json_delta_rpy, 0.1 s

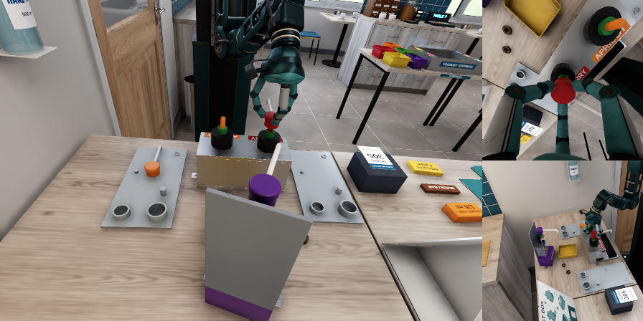R 374 93 222, 0 0 -100, -100 0 0, 34, tips 0 -24 152, 22 13 151, -23 13 152. Base. Camera 898 -80 505, -77 15 -62, 12 99 10

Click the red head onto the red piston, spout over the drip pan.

{"arm": {"grip": 0.14, "thumb": {"thumb_x": 0.0, "thumb_y": -9.1, "thumb_z": 3.0}, "index": {"index_x": 10.1, "index_y": 6.0, "index_z": 4.0}, "middle": {"middle_x": -11.1, "middle_y": 6.1, "middle_z": 5.0}}}
